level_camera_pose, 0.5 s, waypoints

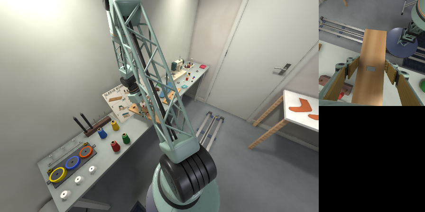R -96 726 642, 37 92 -13, -44 5 -90, 86. Base. Camera 850, 0 70 71, 100 0 0
R476682411537592487456505410086 B500500500

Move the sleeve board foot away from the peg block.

R474688414545588515529502404076
